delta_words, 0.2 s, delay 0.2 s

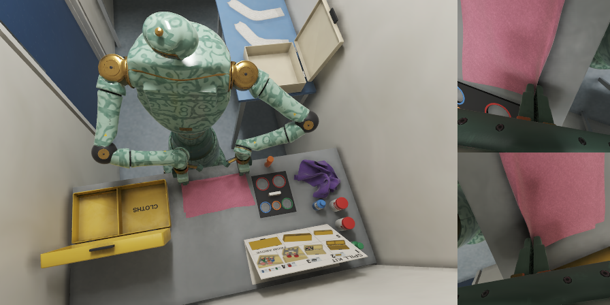R -128 1273 342, 5 96 -26, 18 -27 -95, 3. L 150 1274 397, 5 97 -25, -17 26 95, 3. Base. Camera 1304, 6 93 37, 100 -7 0

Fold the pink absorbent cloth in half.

R left 3 down 6 away 15 tipaway 0 open 3 L left 3 down 6 away 14 open 3
